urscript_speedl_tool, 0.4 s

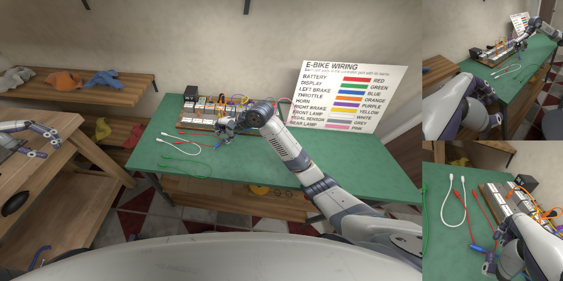R 44 488 391, -18 97 -13, -60 0 80, 13, tips 18 27 106, 17 66 108, 7 44 74, -10 40 66, -22 39 59. L -495 355 241, 50 84 -22, -61 15 -78, 24, tips 15 -28 124, 21 -66 125, 4 -66 125, -12 -67 122, -27 -69 109. Base. Camera 538, 0 79 61, 100 0 0

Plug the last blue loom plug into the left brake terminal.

speedl(in_tool([0.010, -0.001, 0.083, 0.02, -0.01, -0.02]), a=5) # right
rq_move(220) # right
set_thumb([0.000, 0.000, 0.000]) # right
set_index([0.000, 0.000, 0.000]) # right
set_middle([0.000, 0.000, 0.000]) # right
set_ring([0.000, 0.000, 0.000]) # right
set_little([0.000, 0.000, 0.000]) # right
speedl(in_tool([0.000, 0.000, 0.000, 0.00, 0.00, 0.00]), a=5) # left
rq_move(193) # left
set_thumb([0.000, 0.000, 0.000]) # left
set_index([0.000, 0.000, 0.000]) # left
set_middle([0.000, 0.000, 0.000]) # left
set_ring([0.000, 0.000, 0.000]) # left
set_little([0.000, 0.000, 0.000]) # left
set_base([0.000, 0.000, 0.000])
